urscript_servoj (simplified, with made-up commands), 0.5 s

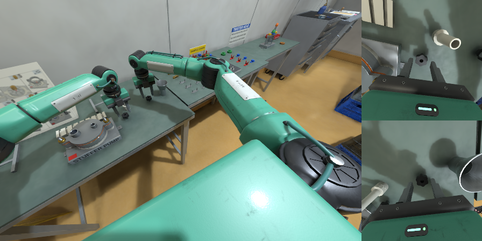R joints 86 20 -88 62 86 -89 -137, 748 -143 52, 0 0 -100, -2 -100 0, 48. L joints 86 14 -89 75 -94 89 71, 667 18 51, 0 0 -100, 19 -98 0, 48. Torso joints 576. Base. Camera 125 -37 522, 56 -31 -77, -48 -88 0
right: servoj([1.5087, 0.3569, -1.5398, 1.0787, 1.5088, -1.5482, -2.3980])
right: rq_move(144)
left: servoj([1.4991, 0.2522, -1.5457, 1.3061, -1.6424, 1.5568, 1.2423])
left: rq_move(145)
set_torso([0.576])
set_base([0.000, 0.000, 0.0000])

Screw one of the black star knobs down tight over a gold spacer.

left: servoj([1.4701, 0.2515, -1.5606, 1.2997, -1.6633, 1.5279, 1.2385])
